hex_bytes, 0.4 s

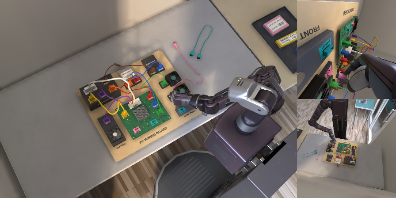R 169 1519 693, -36 48 80, -92 -6 -38, 3, tips 13 28 105, 13 50 106, 6 38 53, -9 36 47, -18 35 43. Base. Camera 1583, 3 92 40, 100 -3 0

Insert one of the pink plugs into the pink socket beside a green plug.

82A7F881A78B7D17D7FFF800800800800800800800800800800800800800800800800800800
